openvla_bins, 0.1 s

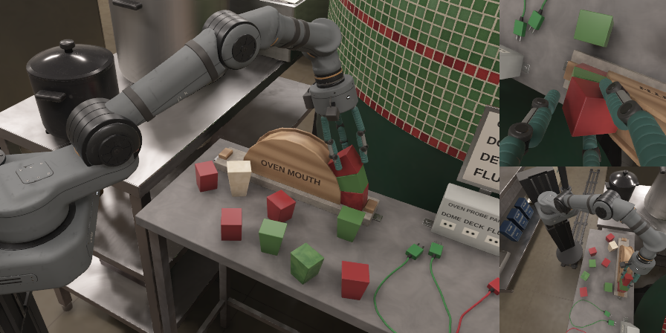R 244 -22 1119, 31 85 43, -82 46 -32, 57. Base. Camera 819, 3 -79 -62

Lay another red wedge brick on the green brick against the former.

127 128 129 128 128 128 92 128 128 128
